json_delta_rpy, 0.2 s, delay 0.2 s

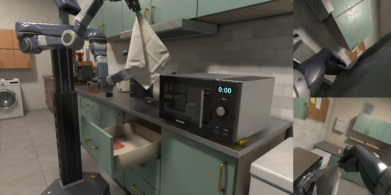R 624 190 1517, 45 36 -82, 88 0 48, 0, tips 13 43 125, 22 50 126, 4 51 127, -13 47 121, -27 49 109. L 682 315 1318, 95 15 28, 26 -89 -37, 0, tips 12 -43 124, 22 -50 126, 3 -51 126, -13 -47 122, -28 -49 109. Camera 1411 -347 1271, -78 59 -19, 60 80 0

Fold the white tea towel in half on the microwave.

{"right": {"position": {"x": -2.3, "y": 2.4, "z": 0.2}, "rotation": {"roll": 1.3, "pitch": 0.6, "yaw": 0.0}}, "left": {"position": {"x": 2.3, "y": 6.4, "z": 4.2}, "rotation": {"roll": 0.7, "pitch": 1.1, "yaw": -3.2}}}
